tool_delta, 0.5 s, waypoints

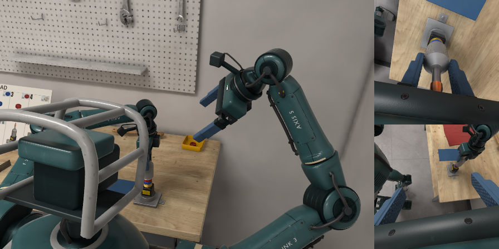R 51 321 653, -60 73 33, 14 -31 94, 110. L -116 641 923, 0 100 0, 9 0 100, 41. Base. Camera 811, 2 46 89, 100 -4 0

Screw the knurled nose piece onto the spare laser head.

R500500500 L500499513500500500489
